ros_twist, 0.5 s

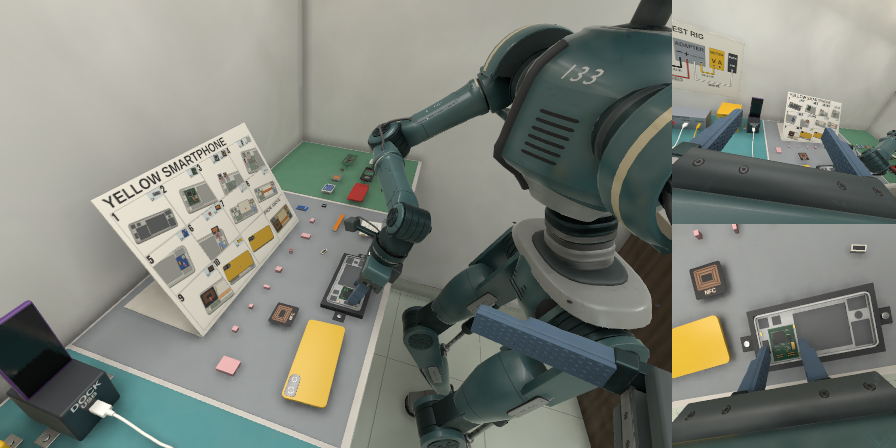R 362 29 32, 34 -8 -94, -25 -97 -1, 40. L 334 427 369, 86 -50 -7, -50 -86 5, 110. Base. Camera 412 519 546, 1 -82 -58, -100 -5 6

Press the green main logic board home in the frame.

right_twist: {linear: {x: 0.017, y: -0.004, z: 0.006}, angular: {x: 0.00, y: 0.02, z: 0.00}}
right_gripper: {position: 0.040}
left_twist: {linear: {x: 0.000, y: 0.000, z: 0.000}, angular: {x: 0.00, y: 0.00, z: 0.00}}
left_gripper: {position: 0.110}
cmd_vel: {linear: {x: 0.000, y: 0.000}, angular: {z: 0.000}}
